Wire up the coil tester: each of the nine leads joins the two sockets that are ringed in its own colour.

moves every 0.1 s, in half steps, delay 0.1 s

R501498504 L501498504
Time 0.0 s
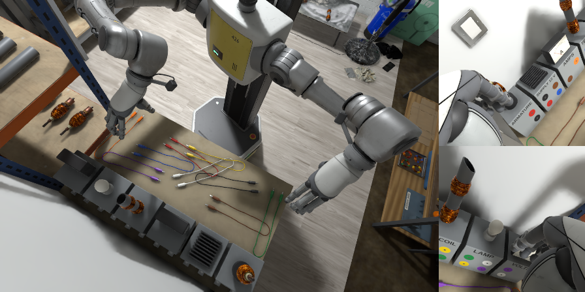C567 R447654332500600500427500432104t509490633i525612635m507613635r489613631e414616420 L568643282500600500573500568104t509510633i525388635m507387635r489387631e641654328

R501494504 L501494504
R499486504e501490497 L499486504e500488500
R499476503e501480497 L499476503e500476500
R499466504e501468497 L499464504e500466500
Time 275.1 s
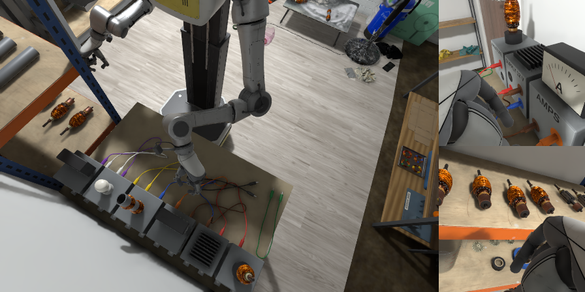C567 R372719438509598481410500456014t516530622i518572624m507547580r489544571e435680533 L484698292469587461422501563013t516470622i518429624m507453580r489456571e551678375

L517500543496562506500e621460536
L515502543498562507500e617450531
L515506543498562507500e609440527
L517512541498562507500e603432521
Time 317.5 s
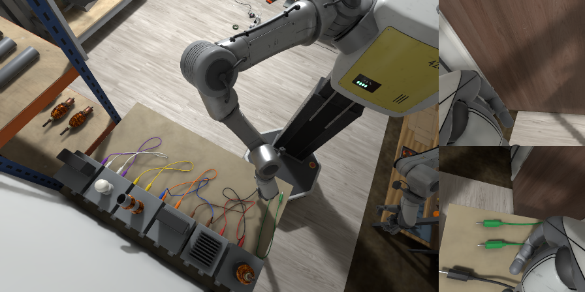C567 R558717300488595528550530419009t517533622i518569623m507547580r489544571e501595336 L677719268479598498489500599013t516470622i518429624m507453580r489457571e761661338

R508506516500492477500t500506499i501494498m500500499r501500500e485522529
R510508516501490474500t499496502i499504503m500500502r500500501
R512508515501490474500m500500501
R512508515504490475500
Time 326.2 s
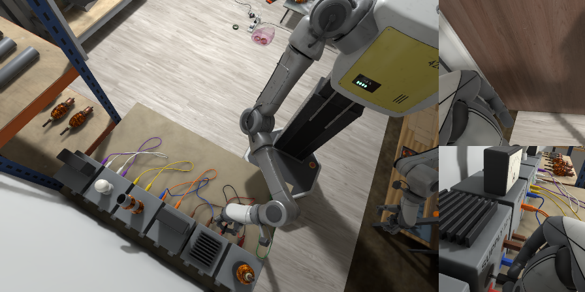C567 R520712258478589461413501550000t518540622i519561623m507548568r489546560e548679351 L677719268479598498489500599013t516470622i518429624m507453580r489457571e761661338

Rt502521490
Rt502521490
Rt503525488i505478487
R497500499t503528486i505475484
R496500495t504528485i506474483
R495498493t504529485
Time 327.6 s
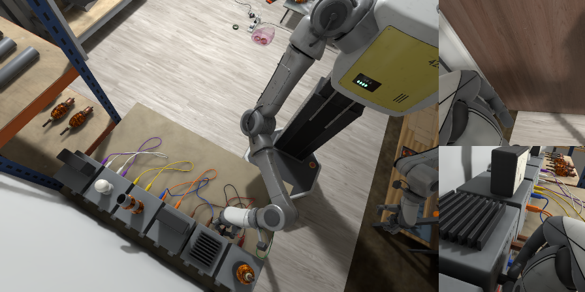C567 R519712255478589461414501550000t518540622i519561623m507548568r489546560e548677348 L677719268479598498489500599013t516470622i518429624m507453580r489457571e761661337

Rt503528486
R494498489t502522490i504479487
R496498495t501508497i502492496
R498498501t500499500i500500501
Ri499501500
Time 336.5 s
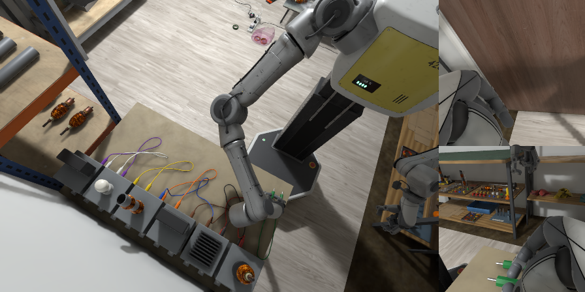C567 R571723291523578558592501462000t518539622i519561624m507548568r489546560e520659349 L677719268479598498489500599013t516470622i518429624m507453580r489457571e761661338

R459430515494540500500t502514494i503487493
R448426527492552501500t502516493i503485492
R444424533492558501500t502518492i503483490
R442424535490560501500t502520491i502482489
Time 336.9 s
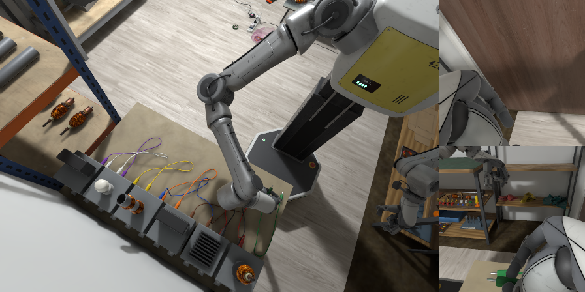C567 R563708292538581545578499437000t518539622i521561623m507548568r489547560e508654364 L676719268479598498489500599013t516470622i518429624m507453580r489457571e761661338

R444424535491560503500t503521490i503481488
R446426534492562503500t503522490i503480488
R446428532493562505500t503522490
R442434533495560504500t503522490i504481489
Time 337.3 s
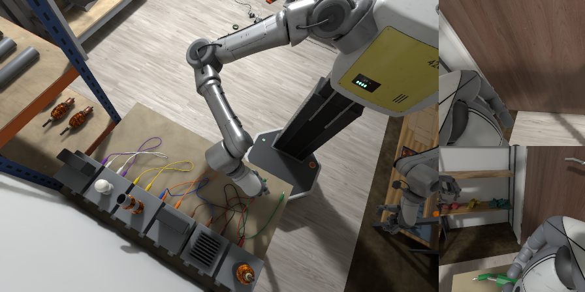C567 R552693298550584521545496411000t518539622i519560623m507548568r489547560e499645392 L676719268479598498489500599013t516470622i518429624m507453580r489457571e761661338

R440440534495560504500t503522490
R435450533496560501500t503522490
R429460534496562499500t503522490
R420472533497562499500t503522490
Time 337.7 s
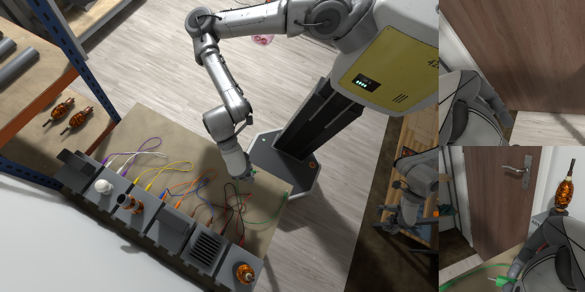C567 R539682303551586497504494400000t518539622i519560623m507548568r489547560e496635414 L676719268479598498489500599013t516470622i518429624m507453580r489457571e761661337

R417482534499562496500t503522490
R414488533499562496500t503522490
R412492533497562497500t503522490
R411494531497562497500t503522490
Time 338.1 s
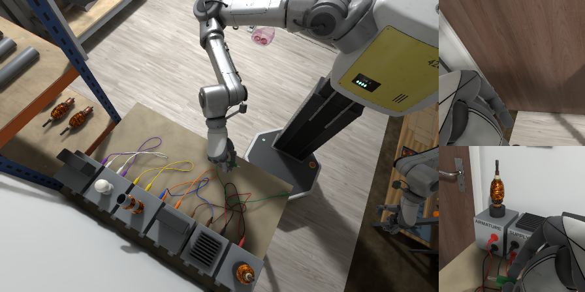C567 R522678309547584474462493408000t518539622i519560623m507548568r489547560e503634432 L676719268479598498489500599013t516470622i518429624m507453580r489457571e761661337

R412496533497562497500t503522490
R412496533495562498500t503522490
R414498533495562498500t502522490
R416508528497562497500t502522490
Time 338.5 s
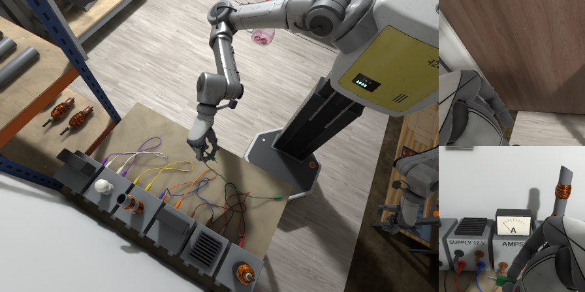C567 R503677314534582454427492432000t518539622i519561623m507548568r489547560e515646442 L676719268479598498489500599013t516470622i518429624m507453580r489457571e761661337

R421520524497564499500t502522490
R429532517499562498500t502522490
R434544513499562496500t502522490
R439560509499564496500t502522490
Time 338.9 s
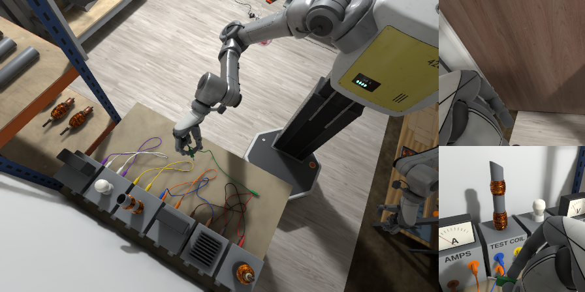C567 R487681318514580442405494468000t518539622i519561623m507548568r489547560e529663439 L676719268479598498489500599013t516470622i518429624m507453580r489457571e761661337

R444570505499564496500t502522490
R448576502499562496500t502522490
R449578501499562496500t502522489e567564406
R451580498497562497500t502522489e559552403
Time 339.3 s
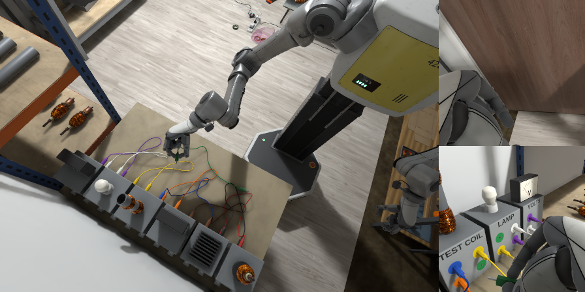C567 R474694319491579439401497510000t518539622i519561623m507548568r489547560e543680423 L676719268479598498489500599013t516470622i518429624m507453580r489457571e761661337

R452580496497560497500t502522489e547542400
R456578490497552499500t502522489e534530405
R462572484499540498500t502522489
R472560480500524500500t502522489
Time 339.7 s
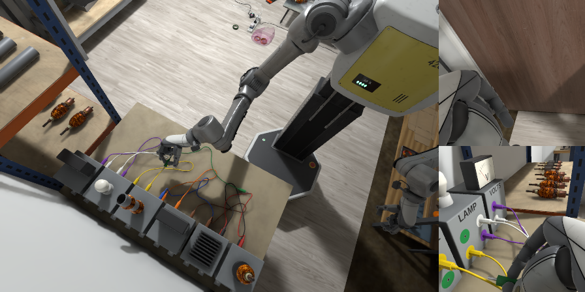C567 R463710317471578445412500547000t518539622i519561623m507548568r489547560e552689405 L676719268479598498489500599013t516470622i518429624m507453580r489457571e761661337

R479548478500514500500t502522489
R480540469t502522489
R477536459t502522489
R474528450t502520491i504483491
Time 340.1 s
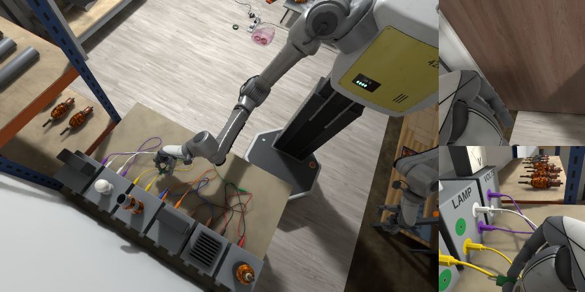C567 R458720311466578447416501554000t518539622i519561623m507548568r489547560e552689393 L676719268479598498489500599013t516470622i518429624m507453580r489457571e761661337

R473520448t502522489i504481489e472488451
R476510457t502522489
R482504468t502522490i504479487
R491500482t502519492i504481489
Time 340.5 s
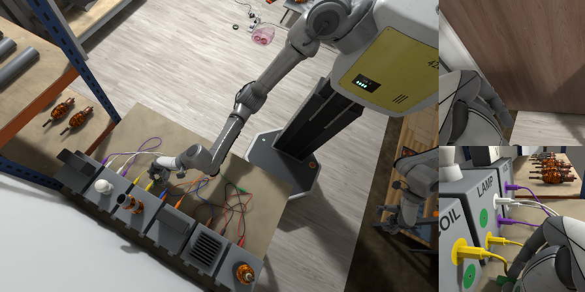C567 R453724302466578447416500554000t518539622i519561623m507548568r489547560e547687383 L676719268479598498489500599013t516470622i518429624m507453580r489457571e761661337

Rt501514495i502486493m500501499r499500499
R501498502t501510496i501490495
Rt501510496
Rt501511496i502489495
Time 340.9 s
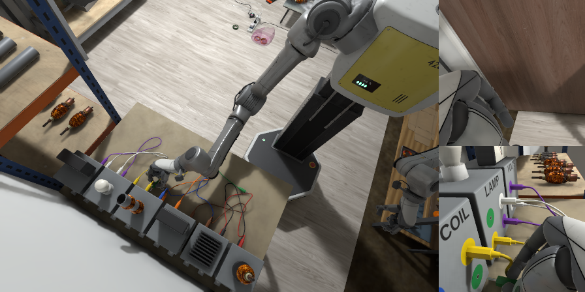C567 R452724300466578447416500554000t518539622i519560623m507549567r488547560e546687381 L676719268479598498489500599013t516470622i518429624m507453580r489457571e761661337

R497496499504498499500t501511496m500500501
R494494496506496498500t501512496
R493494492507494495500t501512495i502488494
R494496494505496496500t501513495r500500501
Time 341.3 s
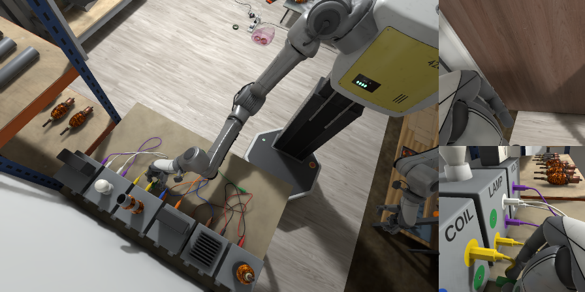C567 R451723299468580449415500553000t518539623i519560624m507549567r488547559e545686380 L676719268479598498489500599013t516470622i518429624m507453580r489457571e761661337

R496496495503498497500t501514495i502487494
R498498494t502514494i503487493
R498498494t502514494i503486493
R496498495t502515494
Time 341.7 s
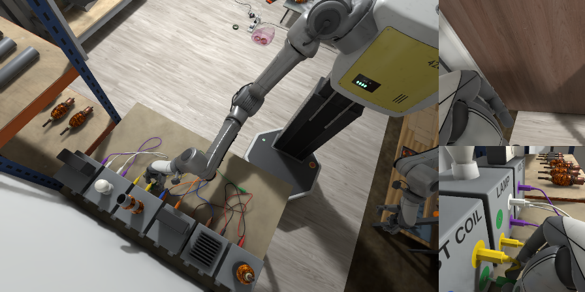C567 R450723298470581450414500551000t518539623i520560624m507549568r488547560e543685378 L676719268479598498489500599013t516470622i518429624m507453580r489457571e761661337

R496498495t501516494i501485492
R496498495t502517493i501484491
Rt502518492i500483490
R501500497t502520491i501481488
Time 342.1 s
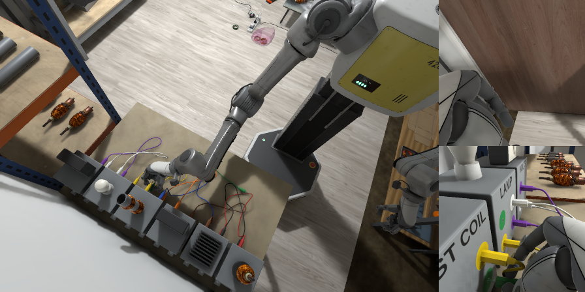C567 R450723297470581450414500551000t518539623i520560624m507549568r488547560e542684377 L676719268479598498489500599013t516470622i518429624m507453580r489457571e761661337

Rt503523489i505479487
Rt503523489
Rt503523489
Rt503523489
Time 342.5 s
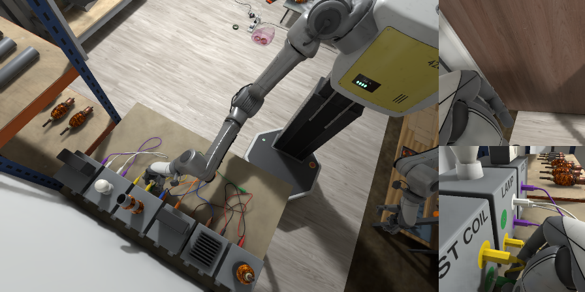C567 R450723297470581450414500551000t518539623i519560624m507549568r488547560e542684377 L676719268479598498489500599013t516470622i518429624m507453580r489457571e761661337

Rt503523489
Rt503523489
Rt502518493i503484491r500500499
R497498499t502515494i503486493
R497498497t502515494
R497498491t502518492i501483490
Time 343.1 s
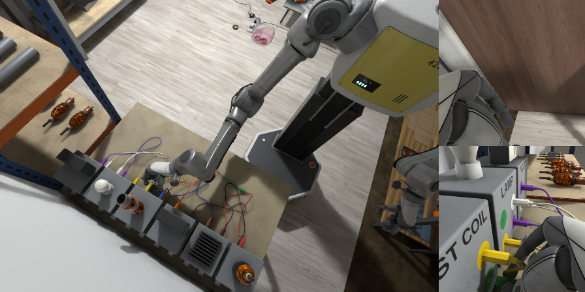C567 R449723297470581450414500552000t518539623i522560624m507549568r488547560e542684377 L676719268479598498489500599013t516470622i518429624m507453580r489457571e761661337

R496498489t502521491i500480488r500500501
R495498485t503524489i502478486
R493498486t503527486i503475483
R492498484t504530484i505473481
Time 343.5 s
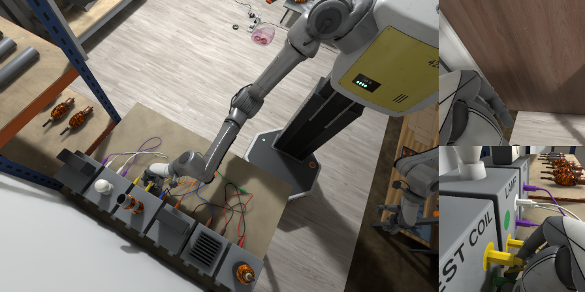C567 R449723295470582450414500552000t518539623i519560624m507549568r488547560e542684375 L677719268479598498489500599013t516470622i518429624m507453580r489457571e761661337

R490498482t504531483i507472480
R491498482t504531484i506472480
Rt504531483
Rt504531483
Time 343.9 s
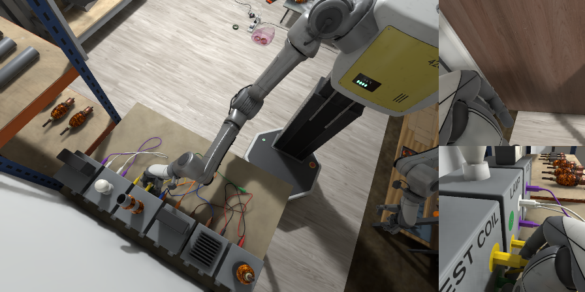C567 R448723294470582451414500552000t518538623i519559623m507549568r488547560e541683373 L677719268479598498489500599013t516470622i518429624m507453580r489457571e761661337

Rt504531483
R494500489t504531484i506473481
R496500495t502523489i504481487m500499503r501499502
R498500501500500500500t500506496i501498496m500499504r501499506
R501500502t499493500i499510500m500498510r501497510
R501498502t499491500i498512501m500499506
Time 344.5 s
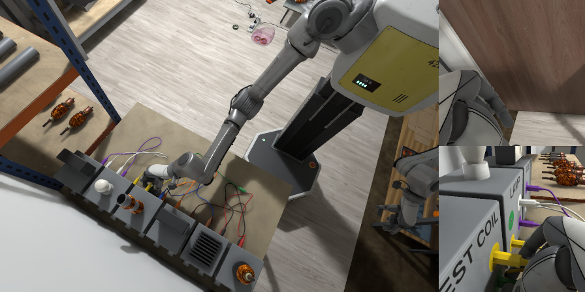C567 R448723294470582450414500552000t518538622i520560622m507548571r489545564e541683374 L677719268479598498489500599013t516470622i518429624m507453580r489457571e761661337

Rt498490501i497513502
Rt499495500i498509501m500500502r500500502
Rt500499500i500502500m499500505
R501496504t500501500i500498500m499500506
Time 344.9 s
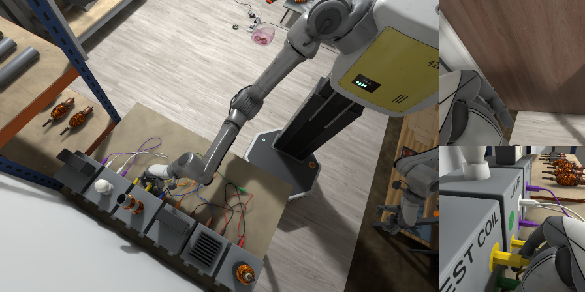C567 R448723294470582450414500552016t516529622i517574624m507547577r490543571e541683374 L676719268479598498489500599013t516470622i518429624m507453580r489457571e761661337

R508496516
R515492531e508508533
R526484548m500501500
R534468560m500500499
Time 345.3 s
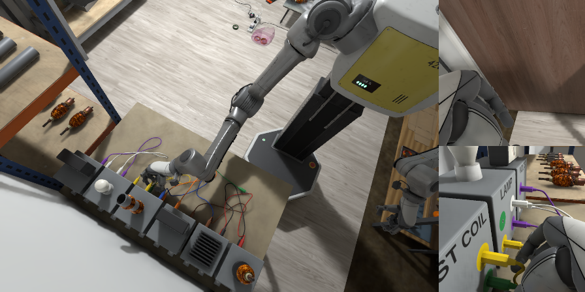C567 R450722298470582451414500552014t516530622i518573624m506547582r490544571e542684377 L676719268479598498489500599013t516470622i518429624m507453580r489457571e761661337

R542452564500496500500
R548440557500488500500
R560446543502472499500e514506586
R573458527502454499500e505498598
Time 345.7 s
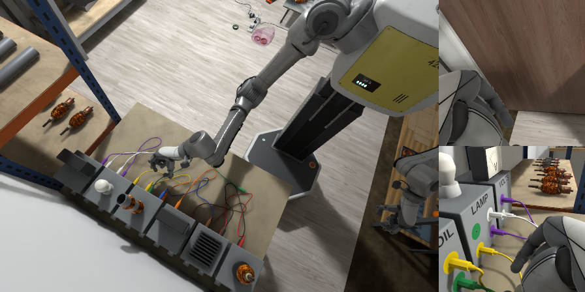C567 R459712310473582449412500547013t516530622i518572624m506547581r490544571e548688390 L676719268479598498489500599013t516470622i518429624m507453580r489457571e761661338

R581472512502444499500e497490601
R582480503501440497500e489482595
R580488497501440497500e478474588
R579492495502440499500e470466583
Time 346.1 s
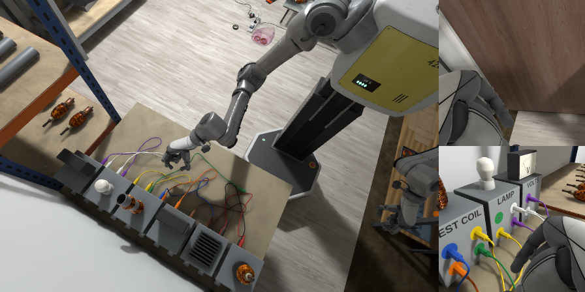C567 R476707312494583444401500511013t516530622i518572624m506546581r490544571e548686410 L676719268479598498489500599013t516470622i518429624m507453580r489457571e761661337

R581496495502438499500
R581498495502438499500
R581504495502440499500
R580508493500440500500
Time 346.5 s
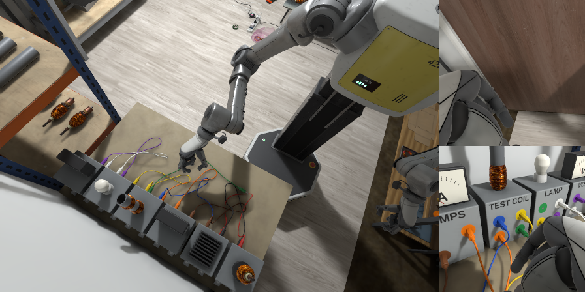C567 R493707310516584448405500470013t516530622i518572624m506546581r490544571e542679425 L676719268479598498489500599013t516470622i518429624m507453580r489457571e761661337

R580510491500438500500
R580514493502438499500
R578516493502442499500
R574518493500446500500
